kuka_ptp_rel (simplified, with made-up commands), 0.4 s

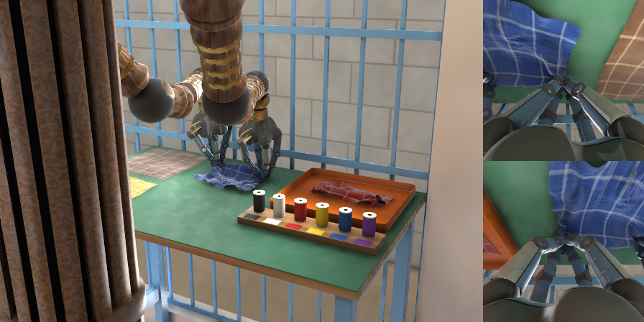R joints -31 37 12 53 -11 -81 -24, 780 60 14, 16 0 -99, 69 72 11, 2, tips 0 -9 179, 13 2 181, 0 13 181, -10 0 181. L joints -34 37 60 71 -28 -82 -66, 779 239 15, 16 0 -99, -70 70 -12, 0, tips 0 7 182, 10 -1 184, -1 -11 184, -10 -1 182. Torso joints 515. Base. Camera -643 -750 618, 80 50 -33, 52 -85 -2

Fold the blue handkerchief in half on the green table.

R: PTP_REL {A1 1.25, A2 3.50, A3 -0.10, A4 -6.85, A5 -0.32, A6 2.07, A7 -0.10}
R: GRIP(0.0)
L: PTP_REL {A1 2.53, A2 1.86, A3 -1.02, A4 -4.29, A5 -1.59, A6 1.28, A7 0.86}
